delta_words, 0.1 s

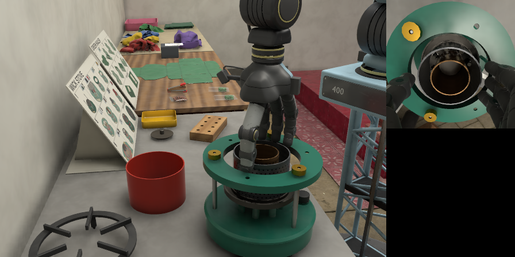R 135 339 699, 0 100 0, 54 0 84, 124, tips 0 -75 176, 30 67 178, 0 72 178, -30 64 178. Base. Camera 540, -1 39 92, 100 3 0

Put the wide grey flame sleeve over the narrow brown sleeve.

R right 1 up 1 away 2 tipaway 0 close 5t500504500i500504500m500498499r500507500
